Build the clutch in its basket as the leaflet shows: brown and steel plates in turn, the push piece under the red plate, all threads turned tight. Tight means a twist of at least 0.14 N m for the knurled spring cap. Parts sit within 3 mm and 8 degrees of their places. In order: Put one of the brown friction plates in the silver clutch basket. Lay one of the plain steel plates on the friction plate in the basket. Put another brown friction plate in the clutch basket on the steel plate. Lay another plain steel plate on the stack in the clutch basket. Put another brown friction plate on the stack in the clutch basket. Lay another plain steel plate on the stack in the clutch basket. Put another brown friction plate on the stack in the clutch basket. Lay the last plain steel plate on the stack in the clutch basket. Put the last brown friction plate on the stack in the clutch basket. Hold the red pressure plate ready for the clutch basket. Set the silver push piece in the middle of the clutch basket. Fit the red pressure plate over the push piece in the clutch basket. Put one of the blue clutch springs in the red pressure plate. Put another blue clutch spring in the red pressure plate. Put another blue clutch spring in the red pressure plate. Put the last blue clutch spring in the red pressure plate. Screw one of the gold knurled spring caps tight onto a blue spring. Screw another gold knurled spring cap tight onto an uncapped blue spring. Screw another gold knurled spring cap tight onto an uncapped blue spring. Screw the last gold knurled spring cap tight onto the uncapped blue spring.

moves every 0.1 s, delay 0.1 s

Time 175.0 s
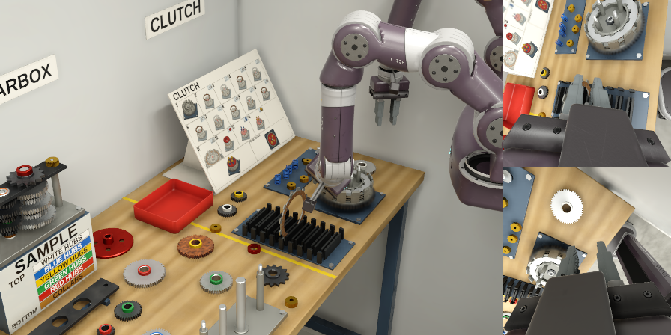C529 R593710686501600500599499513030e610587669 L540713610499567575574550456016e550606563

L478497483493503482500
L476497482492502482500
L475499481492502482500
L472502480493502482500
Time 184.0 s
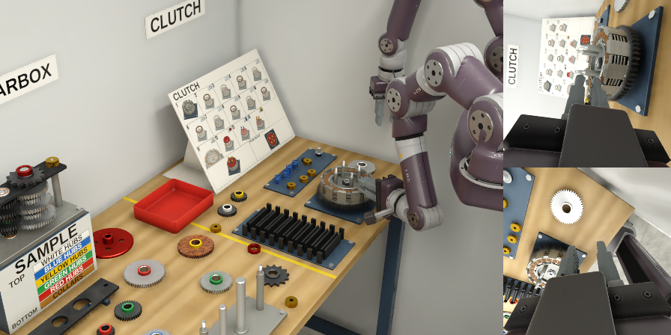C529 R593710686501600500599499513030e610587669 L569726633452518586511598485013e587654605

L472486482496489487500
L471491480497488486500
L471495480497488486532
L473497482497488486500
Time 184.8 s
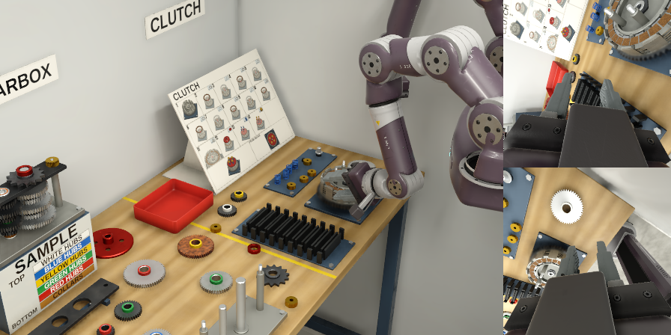C529 R593710686501600500599499513030e610587669 L547720619440548565553584487045e570629596

L478500484498487486500
L479500484498487486500
L480501484498487486500
L481501484498487486500
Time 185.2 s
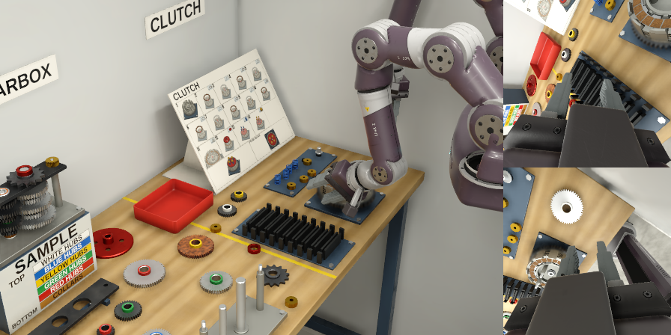C529 R593710686501600500599499513030e610587669 L538721612441562552570571496045e565619590

L481501484498487486500
L481501484498487487500
L481502484499487487500
L481502485499487487500
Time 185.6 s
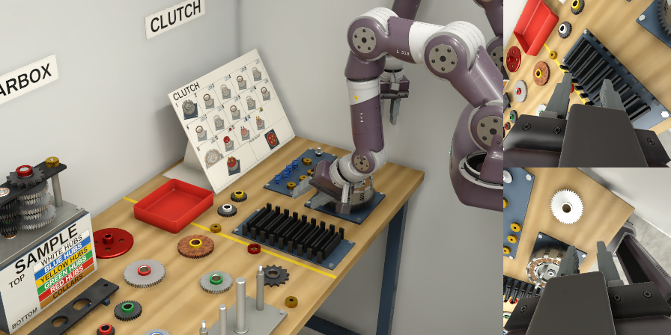C529 R593710686501600500599499513030e610587669 L530722606446574540583556509045e561611584

L481501485498486487500
L482501485498486488500
L483502484498486488500
L482502484498486488500
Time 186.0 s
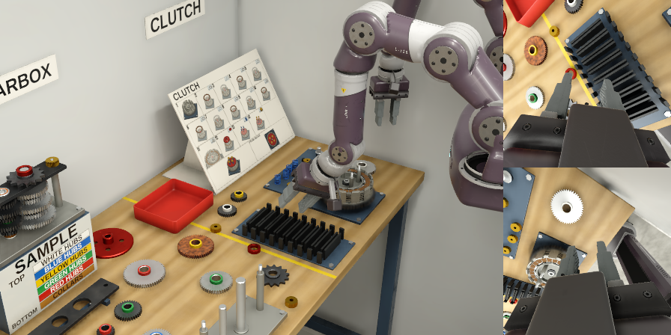C529 R593710686501600500599499513030e610587669 L521723600454584528588540526045e558606579

L482502485498485488500
L482502485499485488500
L481502484499485488500
L481502484498486488500
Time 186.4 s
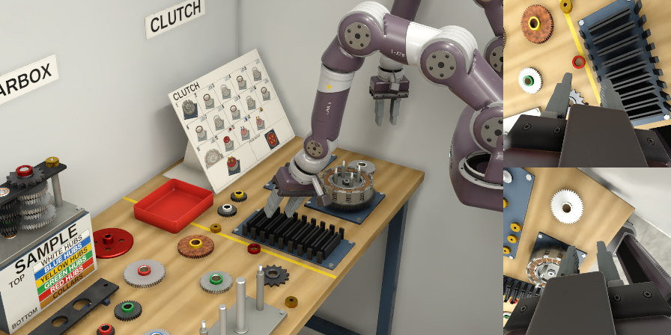C529 R593710686501600500599499513030e610587669 L514724594464592518586525544045e555605575

L481502484498486489500
L480502483498485489500
L479502482498485489500
L477502481498485489500
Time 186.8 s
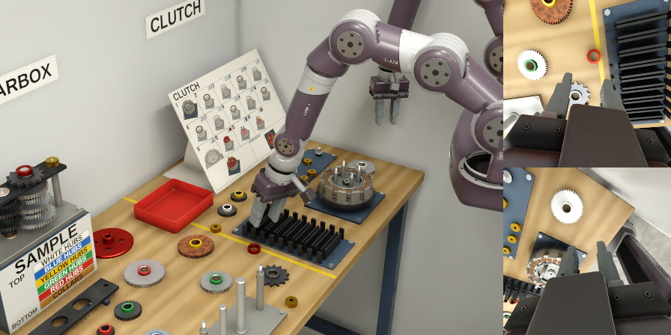C529 R593710686501600500599499513030e610587669 L505725588478597509578512561045e550608571

L477503481497485489500
L475504481497484489500
L474504481497485490500
L474504481498486492500
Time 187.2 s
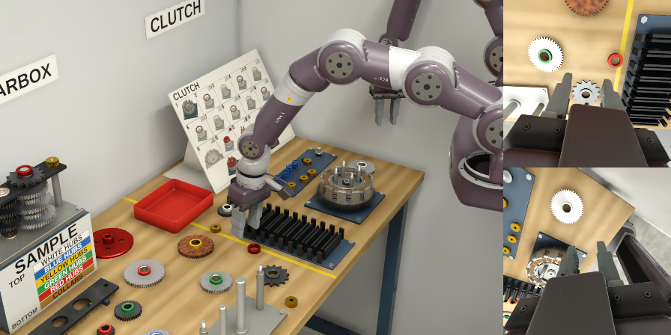C529 R593710686501600500599499513030e610587669 L494727580493600502564503577045e544616566

L477504483498489494500
L487502489499493496500
L496500496
hold
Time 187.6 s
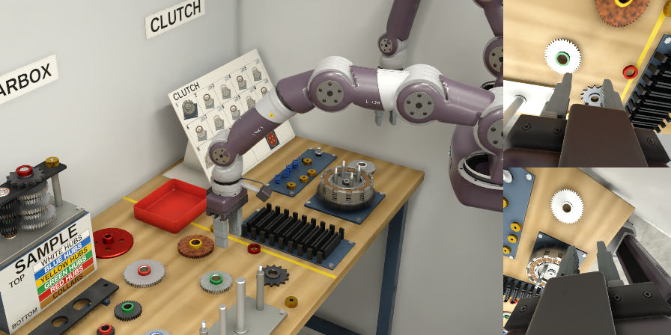C529 R593710686501600500599499513030e610587669 L486728574501600500553500585045e540628562

hold
hold
hold
L501500500
L502499500
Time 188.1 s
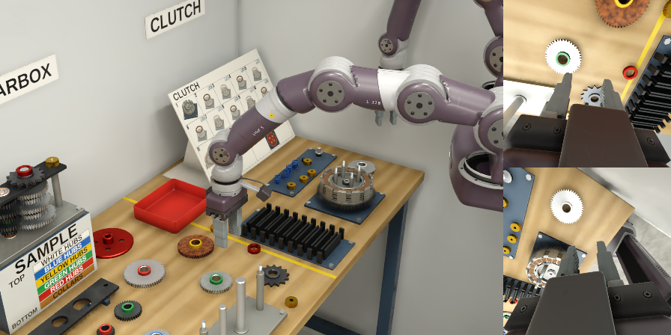C529 R593710686501600500599499513030e610587669 L486728574501600499553500585045e540628562

L502499500
hold
hold
hold
B502500500
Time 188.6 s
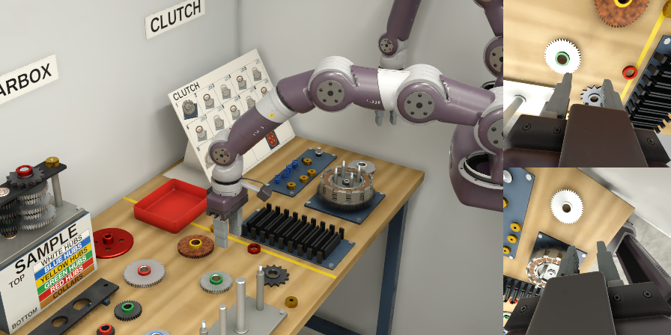C529 R593710686501600500599499513030e610587669 L487728575501600499553500585045e540628563

B509502499
B518504497
B528505496
B538507495
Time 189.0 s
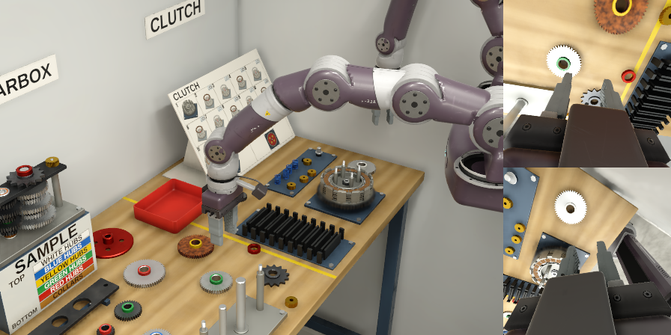C529 R590709687501600500599499513030e607587669 L483727576500600500554500584045e536629563

B546509495
B552510493
B556510493
B559511492
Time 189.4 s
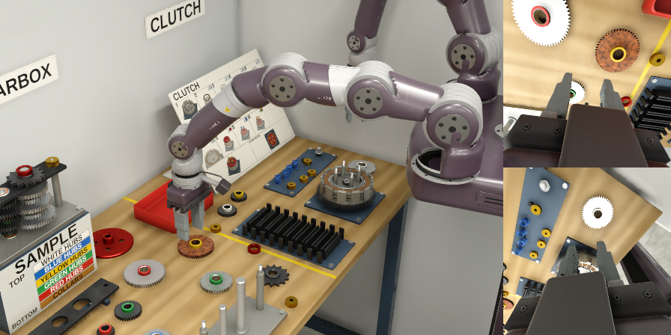C529 R571710691501600500599499511030e590587673 L462728583501600499555500584045e518629568

B560512492
B559511492
B558511493
B554510493
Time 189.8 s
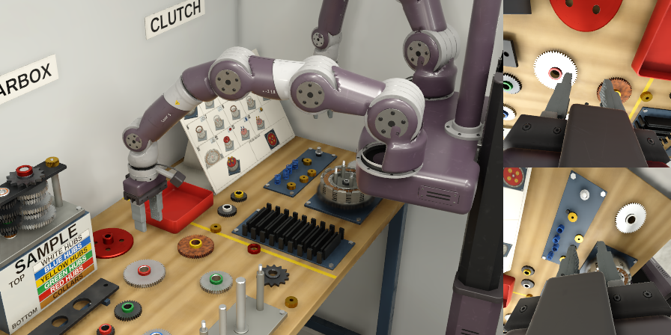C529 R548710697501600500600499509030e567587679 L437728591501600499557500582045e492628576

B549509494
B541508495
B533507496
B523505497
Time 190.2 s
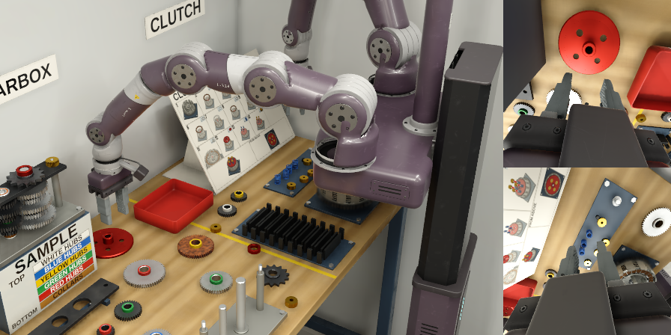C529 R530710703501600500600499507030e548587684 L417729598501600499558500581045e472628582

B514502498
hold
hold
hold
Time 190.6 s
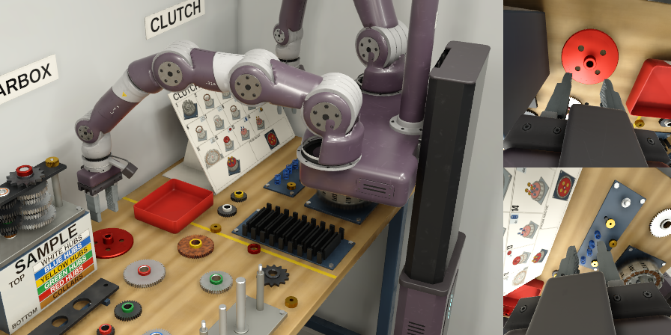C529 R526710704501600500600499506030e542587686 L412728600501600499559500581045e465627585

hold
hold
L499512499
L499523499500501500500
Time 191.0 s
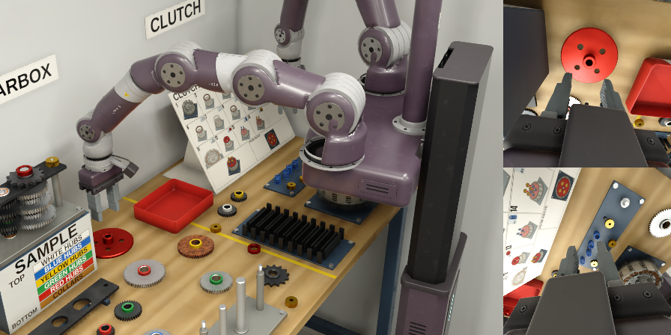C529 R526710704501600500600499506030e542587686 L413728600501600499559500581045e465628585

L500528499
L500525499
L501516498
hold
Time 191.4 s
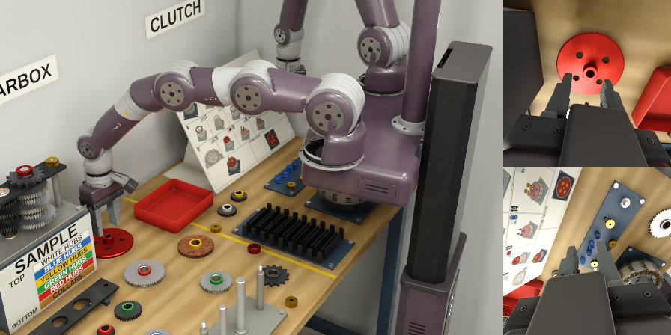C529 R526710704501600500600499506030e542587686 L412740600501600499559500581045e464639585

hold
hold
L501499500
L501500501
L501508503
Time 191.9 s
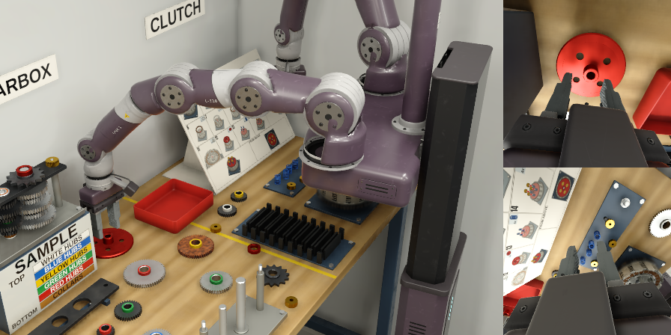C529 R526710704501600500600499506030e542587686 L412740600501600499559500581045e464640585

L501517506501500501500
L501518505
L500513502
L501507499
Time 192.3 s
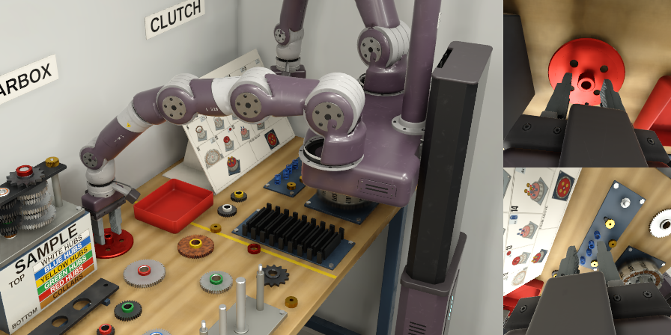C529 R526710704501600500600499506030e542587686 L412747602500600500559500581045e465646585

hold
L501499499
L501498500500500500460
L501498500500500500460
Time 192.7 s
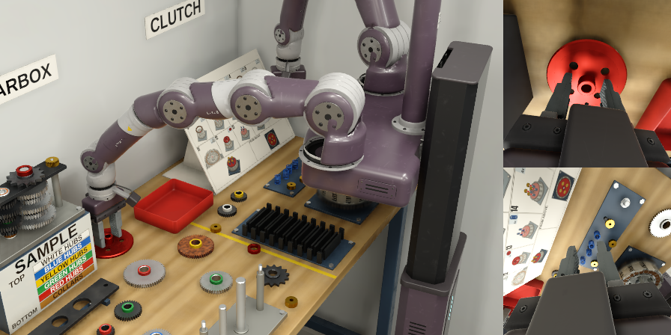C529 R526710704501600500600499506030e542587686 L412748602500600500559500581045e465649585

L501499500500500500460
hold
L501499499
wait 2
L501488499
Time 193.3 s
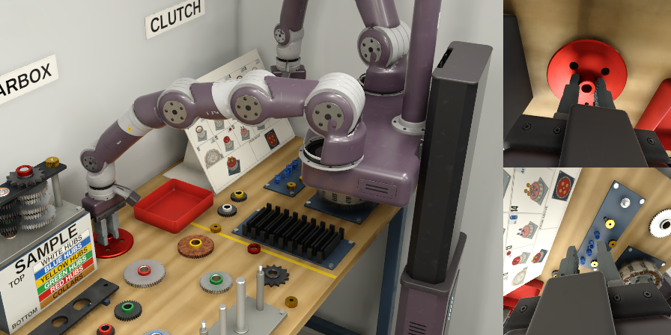C529 R526710704501600500600499506030e542587686 L412748602500600500559500581025e465649585

L501477499
L500470500
L503470501
L508469505
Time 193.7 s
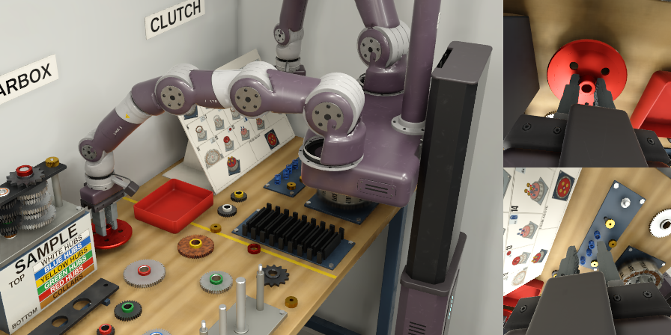C529 R526710704501600500600499506030e542587686 L412739602500600500559500581025e464641585

L515469511
L524470519
L532472525
L537475529
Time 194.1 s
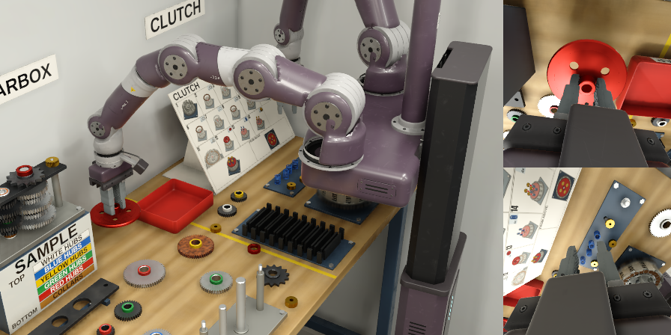C529 R526710704501600500600499506030e542587686 L419727608500600500559500581025e467626589

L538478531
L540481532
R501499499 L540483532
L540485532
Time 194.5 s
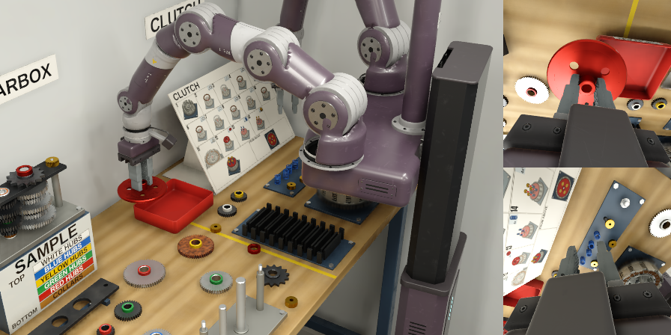C529 R526710704501600500600499506030e542587686 L435719621500600500559500581025e475612597

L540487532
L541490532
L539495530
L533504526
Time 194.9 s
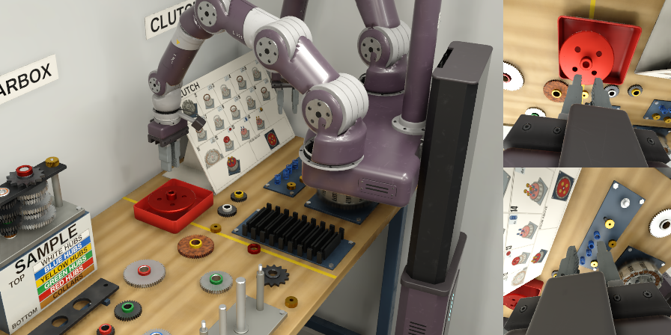C529 R526710704501600500600499506030e542587686 L451714634500600500559501581003e485605605

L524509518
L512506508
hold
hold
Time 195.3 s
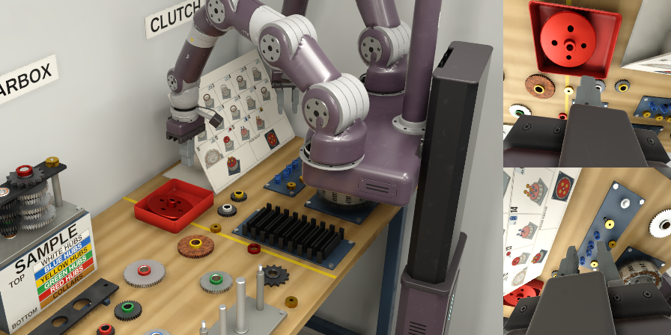C529 R526710704501600500600499506030e542587686 L459717641500600499559500581000e490605611

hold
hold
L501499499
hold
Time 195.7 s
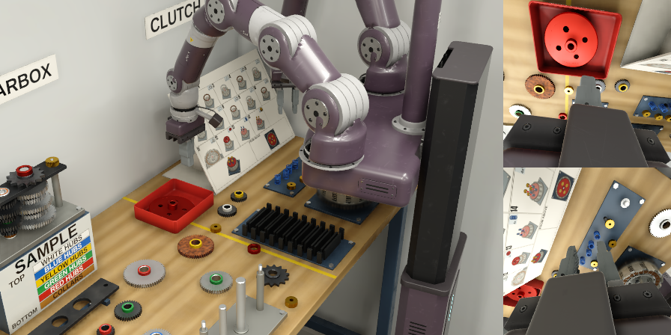C529 R526710704501600500600499506030e542587686 L459717641500600500559500581000e490605611

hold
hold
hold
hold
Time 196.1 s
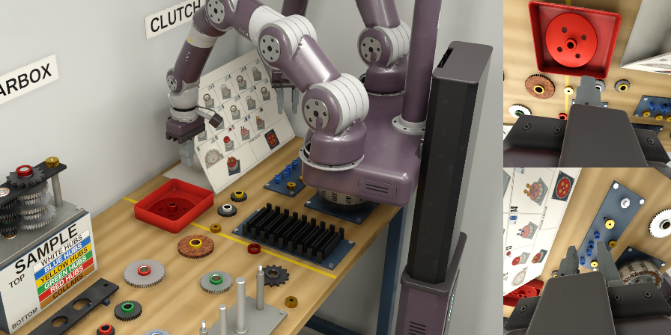C529 R526710704501600500600499506030e542587686 L459717641500600500559500581000e490605611

L495508496500504500540
L489517493500509500540
L486522492500513500540
L485523493500516500511
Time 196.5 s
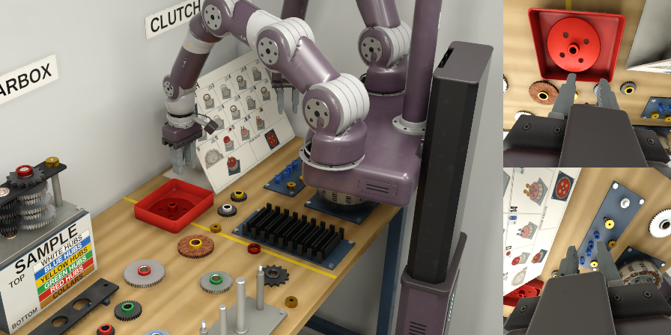C529 R527710704501600500600499506030e542587686 L456721640501600499566500575043e488608611

L486524492500517501500
L488524492500516501500
L490524494500512500500
L492523495500509500500
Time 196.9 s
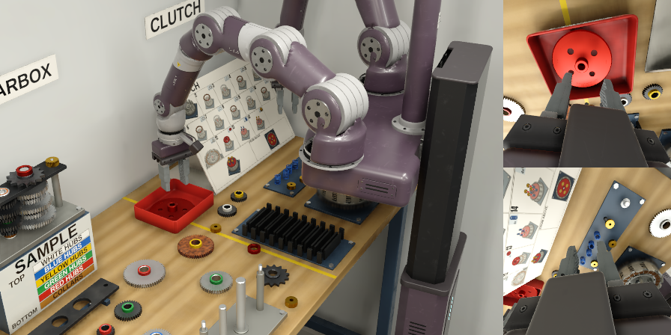C529 R526710704501600500600499506030e542587686 L450732637501600499581500558045e483618610

L496514497
hold
hold
hold
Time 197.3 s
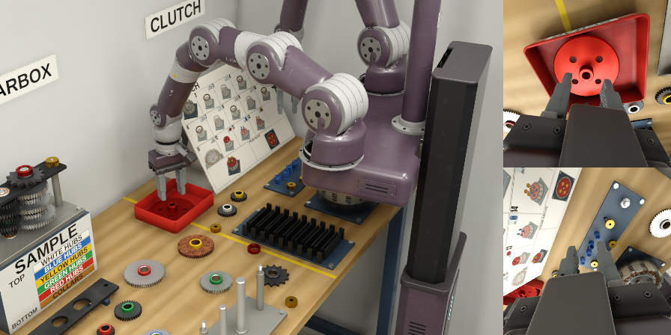C529 R526710704501600500600499506030e542587686 L448737636501600499584500553045e481624610

hold
hold
L500499498
hold
hold
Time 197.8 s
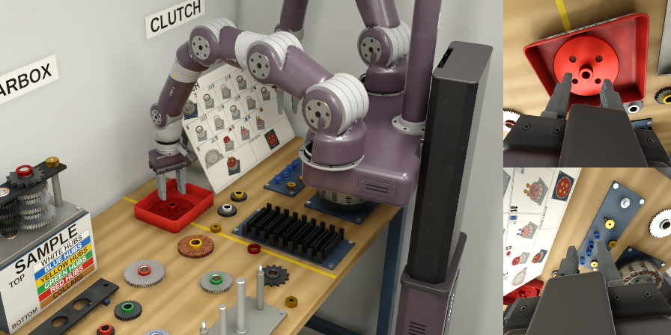C529 R526710704501600500600499506030e542587686 L448737636500600499584500554045e481624610

hold
L500506498500495500500
L500513498501489500500
L500517498501486500500
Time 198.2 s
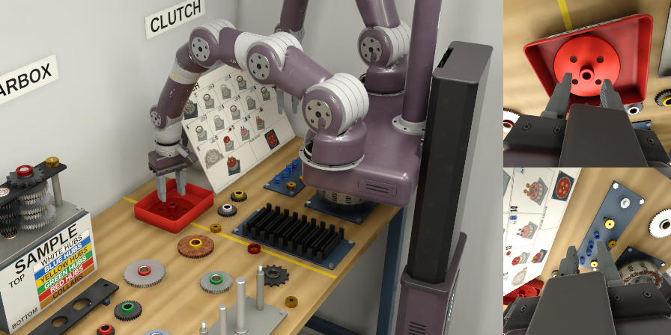C529 R527710704501600500600499506030e542587686 L448739636501600499582500558045e481625610

L500517498500487500500
L500515499500492501500
L501512499
L502507499
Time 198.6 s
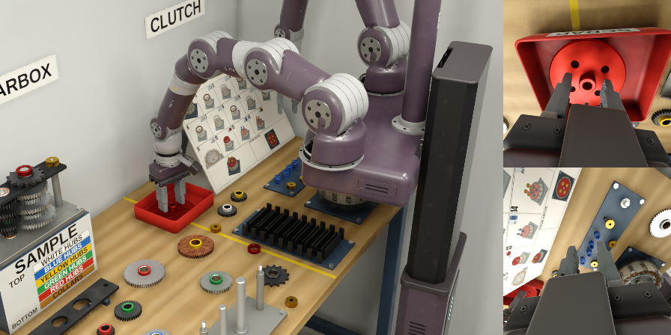C529 R526710704501600500600499506030e542587686 L448746636500600499572500569045e480632611

hold
hold
L500499498500500500460
L500499498500500500460
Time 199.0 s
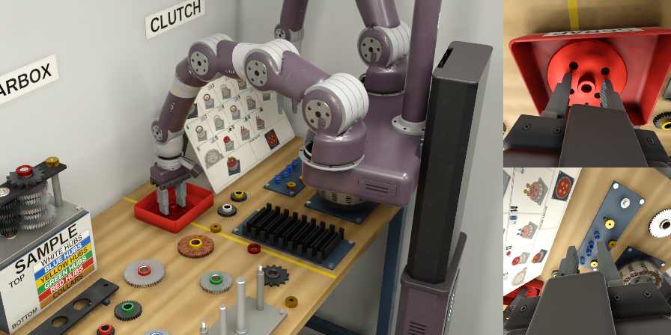C529 R526710704501600500600499506030e542587686 L448747636500600499572500569044e480633611

L501499499501500500470
hold
hold
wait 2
L500499499
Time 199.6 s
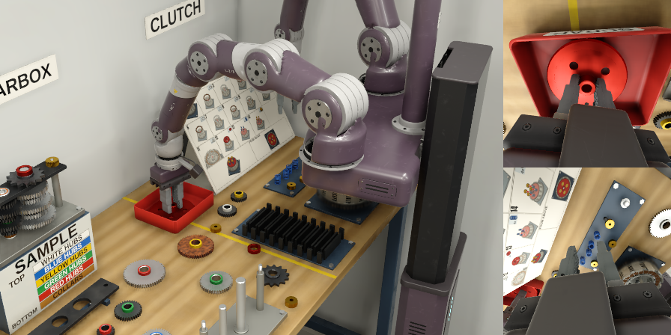C529 R526710704501600500600499506030e542587686 L448747636500600500572500569025e480633611

hold
L500499499500500500500
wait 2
L501485499
L501472499
L500465500
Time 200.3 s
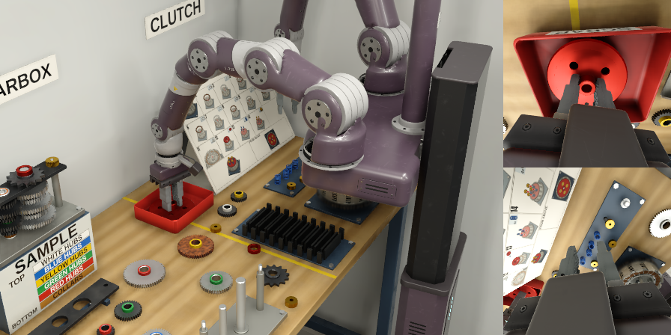C529 R526710704501600500600499506030e542587686 L448744636500600500572500569025e480631611

L501465499
L504462499
L506460499
L508460500
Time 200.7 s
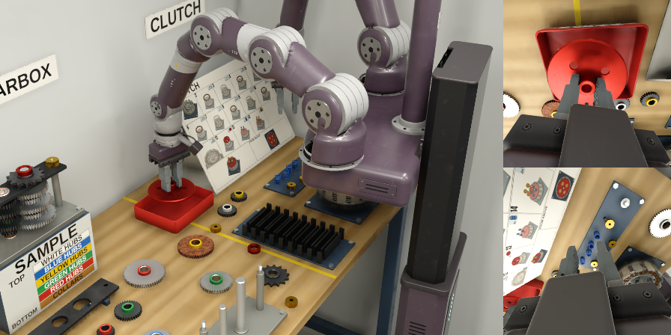C529 R526710704501600500600499506030e542587686 L449729636500600500572500569025e482618609

L510464500
L507477499
hold
L501498499
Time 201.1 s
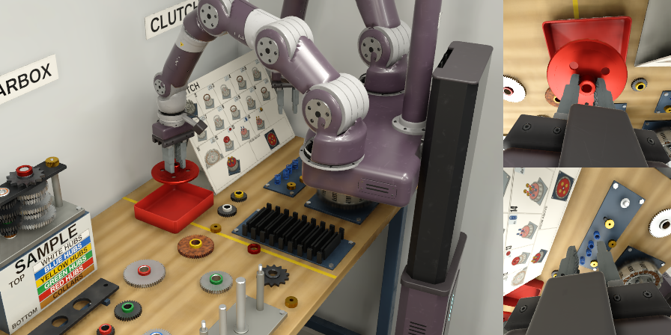C529 R527710704501600500600499506030e542587686 L451717636500600500572500569025e486607607

hold
hold
B494501500
B482503500
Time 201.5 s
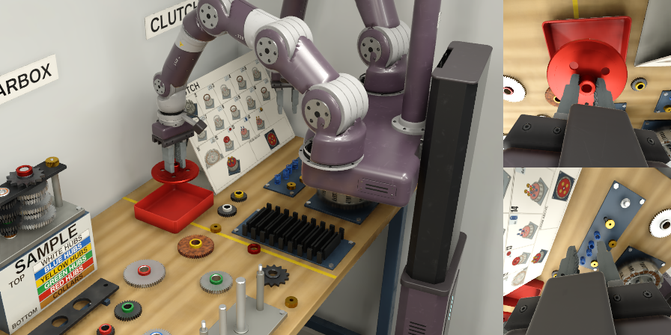C529 R526710704501600500600499506030e542587686 L451717636500600500572500569025e486607607

B469504500
B457506500
B448507500
B441509500
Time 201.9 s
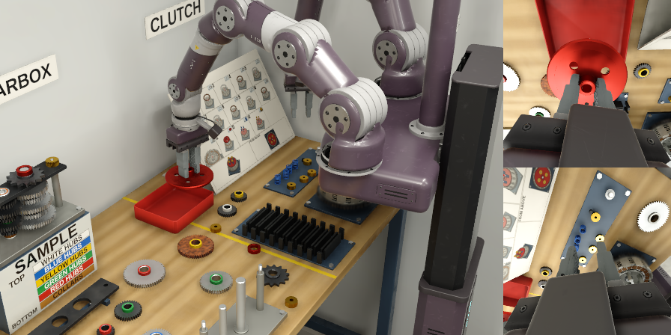C529 R538710697501600500600499506030e552586680 L463717629500600500572500569025e496606601

B436509500
B434510500
L499500499 B435509500
B439509499
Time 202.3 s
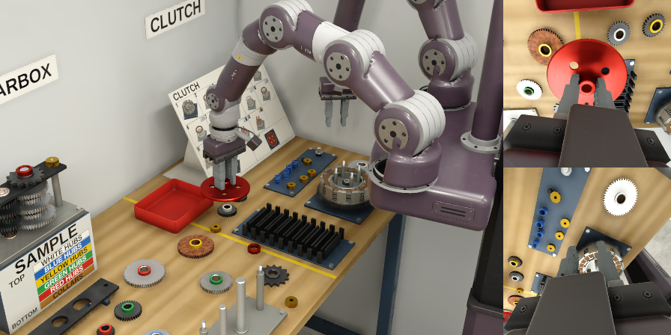C529 R561710682501600500600499506030e574587666 L486717614500600500572500569025e518606587

L500499499 B446508499
B454507500
B464505500
B476503500
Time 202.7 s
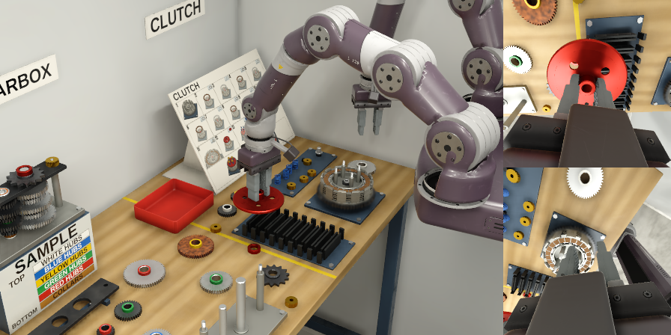C529 R581709670501600500600499506030e594587653 L505717602500600500572500569025e537607575

hold
hold
hold
hold
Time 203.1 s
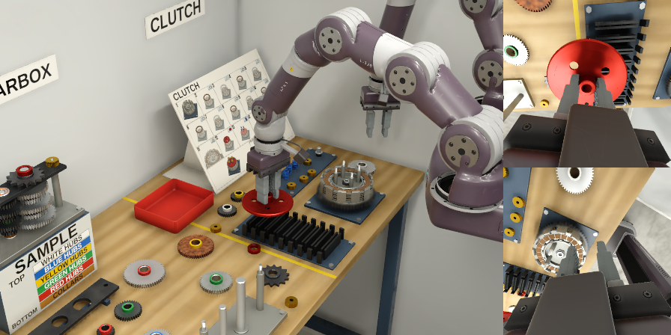C529 R584710668501600500600499506030e599587650 L509717600500600500572500569025e543607571

hold
hold
hold
hold
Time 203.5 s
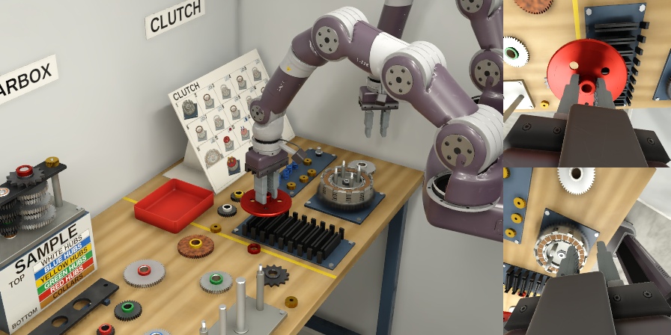C529 R584710668501600500600499506030e599587650 L508717600500600500572500569025e543606571

hold
R493503509500502500500
R486507518500505500500
R481511527500509500500
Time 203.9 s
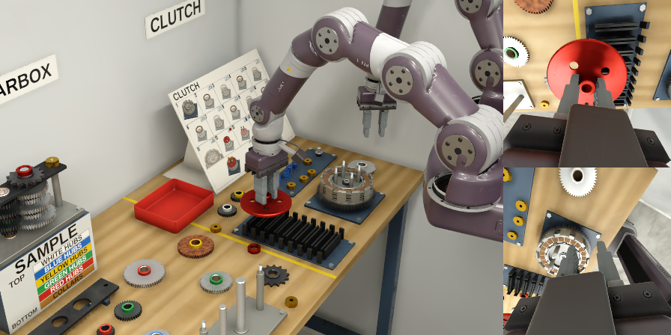C529 R581711671501600500600499504030e598588650 L508717600500600500572500569025e543607571

R477514532500513500500
R475515534501516501500
R474517535501517501500
R474517535500518501500
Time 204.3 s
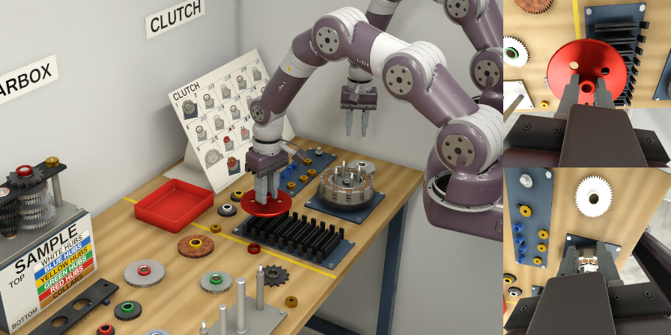C529 R572717684501600500599499485030e594597658 L508717600500600500572500569025e543607571

R474518534500518501500
R474519535501518501500
R474521535501518500500
R475523534501516500500
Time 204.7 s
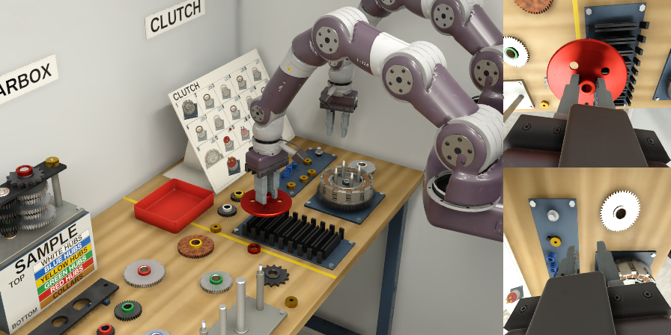C529 R561725700501600499592498460030e589612665 L508717600500600500572500569025e543606571

R477524530501512501500
R483524523501507501500
R489522515
R494513507
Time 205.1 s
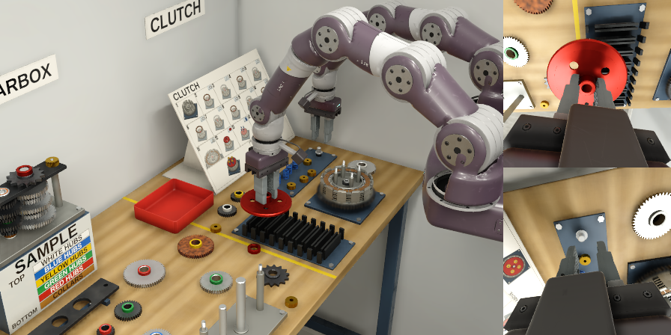C529 R552736712502600498585498447030e585632670 L508717600500600500572500569025e543606571

R498504501
hold
hold
hold
